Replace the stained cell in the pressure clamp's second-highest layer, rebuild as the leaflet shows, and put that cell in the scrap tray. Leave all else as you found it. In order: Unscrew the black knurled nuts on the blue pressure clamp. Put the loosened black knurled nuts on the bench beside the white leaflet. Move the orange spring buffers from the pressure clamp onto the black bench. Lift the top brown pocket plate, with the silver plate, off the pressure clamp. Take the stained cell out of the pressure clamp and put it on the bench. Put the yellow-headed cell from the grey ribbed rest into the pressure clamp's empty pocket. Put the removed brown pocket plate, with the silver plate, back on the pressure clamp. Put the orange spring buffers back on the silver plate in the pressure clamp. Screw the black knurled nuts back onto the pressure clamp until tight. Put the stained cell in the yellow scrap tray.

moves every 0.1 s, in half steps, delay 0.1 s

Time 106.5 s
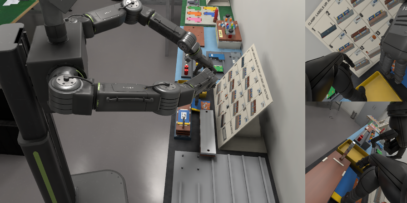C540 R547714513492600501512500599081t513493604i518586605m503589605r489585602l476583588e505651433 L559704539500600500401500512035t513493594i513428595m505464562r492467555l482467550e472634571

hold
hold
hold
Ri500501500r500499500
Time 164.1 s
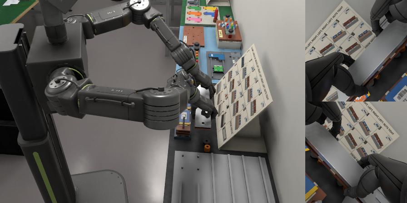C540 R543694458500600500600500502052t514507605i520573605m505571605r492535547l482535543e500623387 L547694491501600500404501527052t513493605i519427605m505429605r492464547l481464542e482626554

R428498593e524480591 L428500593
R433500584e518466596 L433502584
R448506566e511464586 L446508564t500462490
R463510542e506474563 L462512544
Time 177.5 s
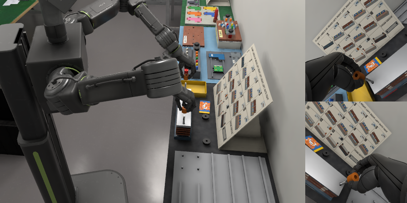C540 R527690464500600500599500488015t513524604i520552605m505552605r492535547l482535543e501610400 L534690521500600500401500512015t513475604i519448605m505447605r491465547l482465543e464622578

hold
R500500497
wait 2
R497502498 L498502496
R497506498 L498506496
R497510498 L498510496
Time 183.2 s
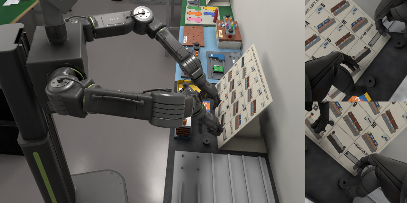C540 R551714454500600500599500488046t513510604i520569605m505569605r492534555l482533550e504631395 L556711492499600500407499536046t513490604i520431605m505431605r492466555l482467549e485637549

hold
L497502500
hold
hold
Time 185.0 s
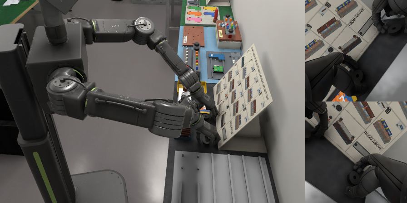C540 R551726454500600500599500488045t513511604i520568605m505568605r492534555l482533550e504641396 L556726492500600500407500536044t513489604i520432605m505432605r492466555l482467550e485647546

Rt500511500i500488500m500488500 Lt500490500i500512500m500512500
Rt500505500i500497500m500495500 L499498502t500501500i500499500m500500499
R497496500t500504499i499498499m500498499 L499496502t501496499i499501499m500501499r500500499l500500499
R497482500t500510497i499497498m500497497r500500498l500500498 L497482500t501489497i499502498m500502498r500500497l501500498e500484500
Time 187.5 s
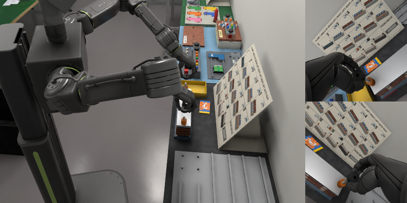C540 R527690464500600500599500488024t513521604i520557605m505557605r491536547l482535543e501609400 L534690521500600500401500512024t513479604i520442605m505443605r491464547l482465543e464621578

R498512499 L497512500
R497512500 L497514500
R497514500 L497514500
R498512499 L497512500
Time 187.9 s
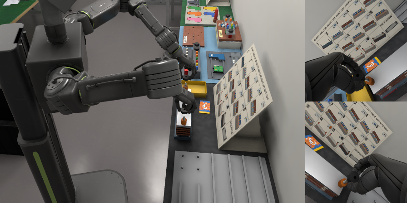C540 R527692464500600500599500488024t513521604i520557605m505558605r491536547l482535543e501610400 L534692521500600500401500512024t513479604i520442605m505443605r491464547l482465543e464622578

R498514499 L498512499
R498514499 L498512499
R498514499 L497512498
R498512499 L497514500
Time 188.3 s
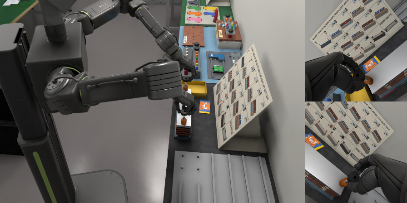C540 R527694464500600500599500488024t513521604i520557605m505558605r491536547l482535543e502612401 L534694521500600500401500512024t513479604i520442605m505443605r491464547l482465543e464623578

R497512500 L497514500
R497512500 L497514500
R497514500 L498512499
R498514499 L498512499
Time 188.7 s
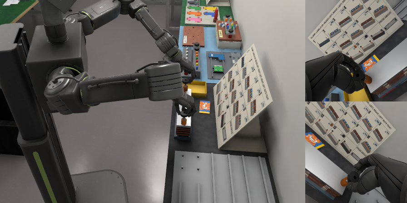C540 R527696464500600500599500488024t513521604i520557605m505558605r491536547l482535543e502613401 L534696521500600500401500512024t513479604i520442605m505443605r491464547l482465543e465625578

R498514499 L497514498
R500512500 L498514499
R498512499 L497512500
R497512500 L497512500
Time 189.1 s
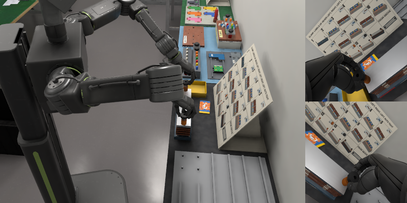C540 R527698464500600500599500488024t513521604i520557605m505558605r491536547l482535543e503615402 L534699521500600500401500512024t513479604i520442605m505443605r491464547l482465543e465626577

hold
hold
hold
hold
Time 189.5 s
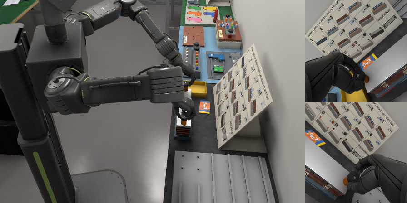C540 R527700464500600500599500488025t513520604i520557605m505558605r491536547l482535543e503616402 L534700521500600500401500512025t513480604i520442605m505442605r491464547l482465543e465627577

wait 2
Rt500507498i499496499m500496498 Lt500494499i500504499m500503499
Rt500499500i500499500m500499500 Lt500501500i500501500m500501500
Ri500501500m500501500 Li500499500m500499500
R501498498t500499500i500502500m500502500 L498498499t500501500i500498500m500498500
R510500498t500499500i500503500m500503500 L510500498t500502500i500498500m500498500
R524500496t500497500i500503500m500503500e499496502 L524500496t500503500i500497500m500497500
R534502502t500492500i500508500m500508500r500500501l500499502 L536500503t500509500i500491500m500491500r500500501l500501503
R544500509t500487499i500513500m500513500r500499505 L544500512t500515500i500487500m500486500r500502505
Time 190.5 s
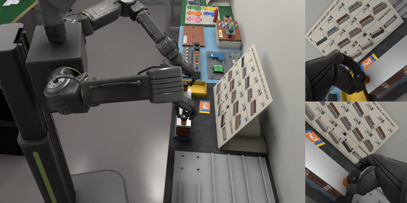C540 R528700464500600500599500488032t513516605i521560605m505561606r491536547l482535543e503616402 L535700521500600500401500512032t513484604i520439605m505440605r491464547l482465543e466627577

R544500515t500487499i499513500m500513500l501498504 L546500516t500514500i500488500m500487500l501502505e517498483
R543500514t501492499r500499503l500499502 L543500514t498509499r500501503l500500503
R537500504t502498500r500500502l501498503 L537500504r500500502l500500503
R535500492t501503500i500502500r500500502 L533500493t498498500r500500502
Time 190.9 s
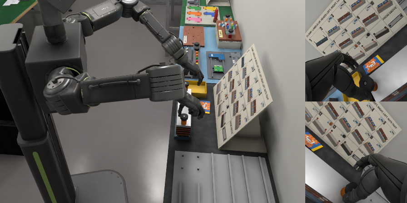C540 R534700466499600500599501488066t512495604i520574605m505574606r491534552l482533546e504616404 L542700522499600500401499512066t514505604i520426606m505426605r491466552l482467547e469627574

R527500478t499506501l501499502 L526498480t500495501
R518500468t497508501r500500502 L518498468t502493501r500500502l501500501
R507500462t493509501l500500501 L506498461t505492501
R494500459t490509501 L494498459t509493501r500500502
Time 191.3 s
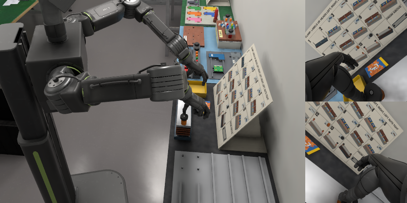C540 R539700465500600500599500488068t521496604i520576605m505575606r491534554l482532549e504617403 L546700522499600500401499513066t505504603i520425606m505425605r491466554l482466549e471627571

R482500462t485509501r500500501l500501501 L480498464t513495502l500501501
R471502469 L468498469t517498502
R464502481t476501500 L462498480t521502502
R460502496t478492499 L458500492t524509502
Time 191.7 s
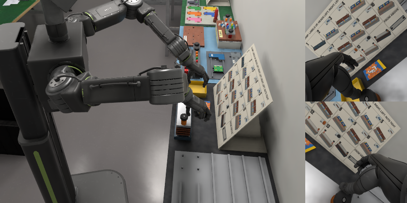C540 R539700461500600500599500486049t525514604i520576605m505575606r491534555l482533550e503616399 L546700518499600500401499513050t499488603i520425606m505425605r491466556l482467550e472627570

R463502514t484486498e504498521 L461502510t521517501e484498520
R473500530t495487499m501500500 L472502529t510518499
R493500535t506494501 L491500537t495506500
R507500533t510498501 L508502535t489500500
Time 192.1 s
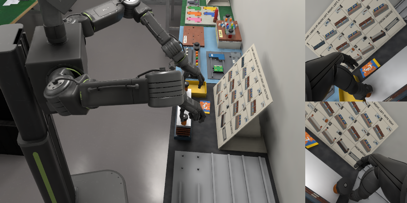C540 R533700461500600500599500488058t502505603i520576605m505575606r491534555l482533550e503616400 L540700517500600500401500513060t525497604i520425606m505425605r491466556l482467550e470627573

R520500523t512501502 L520500523t489498500
R527498517t513505502 L527498517t488495500
R533500506t511508501 L533498506t490491500
R538500494t508511501 L537498496t492489500
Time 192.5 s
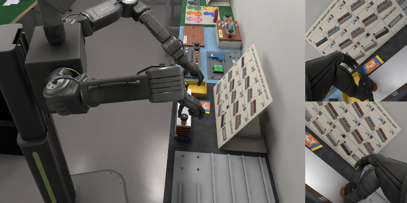C540 R534700465500600500599500488068t510495604i520576605m506575606r491534555l482533550e504617404 L541700522500600500401500512067t516504604i520425606m505425605r491466556l482467550e469627574

R532500479t503512501 L529498480t498489500
R519500467t499510501 L516498467
R502498463t496508500 L502496463t503496501
R488498464t493503500e493494474 L489496466t505498501
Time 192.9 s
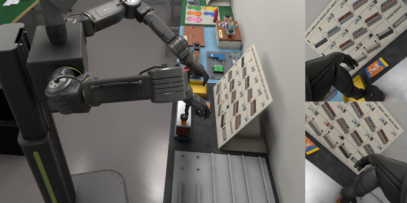C540 R540700464499600500599501488057t521506605i520576605m506575606r491534555l482533550e504617402 L547701521499600500401499512056t506494604i520425606m505425605r491466556l482467550e471627571

R477498471t491499500 L477498471t508501501
R469498478t490495500 L469498478t509505501
R465500490t490490500 L463500488t509510501e495498506
R462500503t493486500 L462500503t508515501e490498512
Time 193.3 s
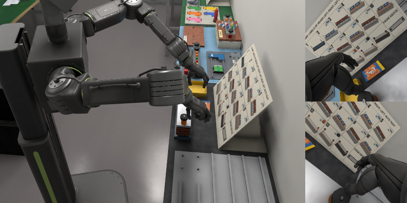C540 R538700460500600500599500487047t515516604i520576605m506575606r491534555l482533550e503616398 L545700517500600500401500513047t509484604i520425606m505425605r491466556l482467550e472627570

R468500518t497484499 L467500519t504517500e481494521
R478500531t501485499 L477500532t499516499
R491500537t503489499 L491500537t495512498
R504498537t506492500 L504500537t493509498
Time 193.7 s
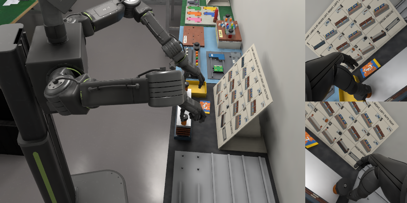C540 R533700460500600500599500488060t505503604i520576605m506575606r491534555l482533550e503616399 L540700517500600500401500512059t521497605i520425606m505425605r491466556l482467550e470626572

R516498528t508497500 L517500529t491504499
R526498518t509501501 L525500520t493499500
R532498505t508505501e503498512 L529500505t494496501
R533498493t506507501e500498500 L532500492t495493501
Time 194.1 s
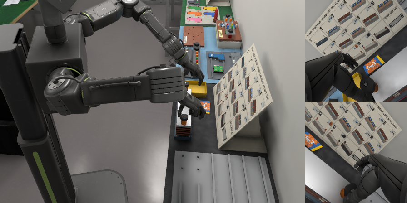C540 R535700465500600500599500488070t511494603i520576605m506575606r491534555l482533550e504617403 L542700522500600500401500512070t514507603i520425606m505425605r491466556l482467550e469627574

R529500480t502509501e498496490 L526500480t498491501
R519500469t498509500e496502479 L518500468t501490501
R506500464t495509500e494500472 L504498463t504490501
R493498461t493508500 L492498463t507491501
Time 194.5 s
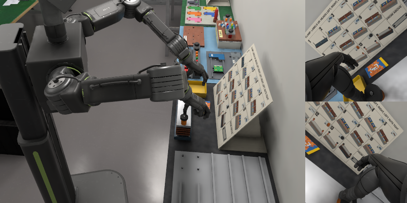C540 R539700465500600500599500488065t522498604i520576605m506575606r491534555l482533550e504617403 L546700522499600500401499512064t505502603i520425606m505425605r491466556l482467550e471627571

R479500465t488505501 L479498465t511494501
R468500472t486500501 L468498472t514498501
R462500487t487494501 L461498484t515505501
R460500502t487488500 L460500502t512511501
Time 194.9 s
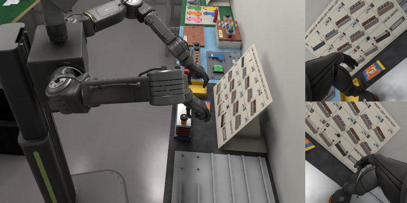C540 R539700460500600500599500487048t519516604i520576605m506575606r491534555l482533550e503616399 L546700517500600500401500513047t507484603i520425606m505425605r491466556l482467550e473626570

R467500519t492485499 L467500519t507514501
R478500531t497485499 L476502530t501514500
R493500535t501489499 L490502535t497513500
R505500532t504493500 L504502534t496510499
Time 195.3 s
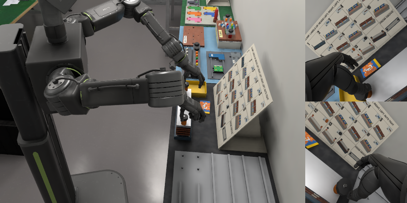C540 R533700461500600500599500488060t504503604i520576605m506575606r491534555l482533550e503616399 L541700517500600500401500512056t523494605i520425606m505425605r491466556l482467550e470627573

R518498525t507498500e506500528 L516500528t491506500e499496502
R526498518t508501501 L525500520t490501500e506496492
R532498505t509505501 L529500508t489496501
R533498493t508508501 L534500496t490492501
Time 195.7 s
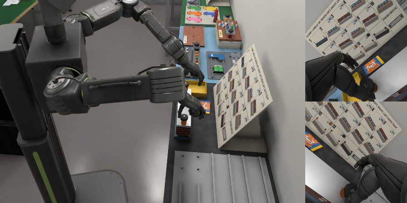C540 R534700465500600500599500488070t507493603i520576605m506575606r491534555l482533550e504617404 L542700522500600500401500512071t520508603i520425606m505425605r491466556l482467550e469626574

R532500479t504510501 L529500483t493489501
R521500468t499510500 L521500468t497488501
R507500462t495509500 L504498463t502488501
R491500460t492508500 L490498461t506489501
